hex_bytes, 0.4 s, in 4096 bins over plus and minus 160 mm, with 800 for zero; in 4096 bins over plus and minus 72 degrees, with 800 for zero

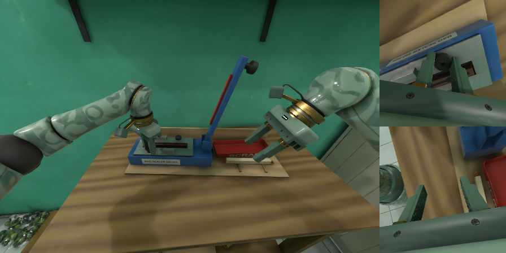R 179 249 258, -58 81 3, 4 -1 100, 55. L -153 343 354, 0 100 0, -78 0 63, 25. Base. Head 1 34. Camera 434, 0 56 83, 100 0 0

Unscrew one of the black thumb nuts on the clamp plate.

8008008008008008007FD7FE8058018017FDB3BA20800800800800800
